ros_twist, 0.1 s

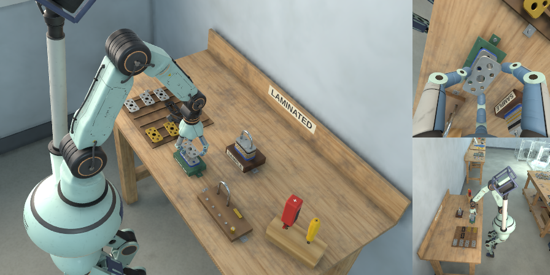R 362 91 79, 0 0 -100, 97 25 0, 67, tips 0 -28 147, 41 25 147, -42 25 147. Base. Camera -16 -995 1317, 26 65 -71, 94 -33 5

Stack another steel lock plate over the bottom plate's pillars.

twist: {linear: {x: -0.008, y: 0.002, z: -0.034}, angular: {x: 0.00, y: 0.00, z: 0.00}}
gripper: {position: 0.052}
thumb: {thumb_x: 0.000, thumb_y: 0.000, thumb_z: 0.000}
index: {index_x: 0.000, index_y: 0.000, index_z: 0.000}
middle: {middle_x: 0.000, middle_y: 0.000, middle_z: 0.000}
cmd_vel: {linear: {x: 0.000, y: 0.000}, angular: {z: 0.00}}
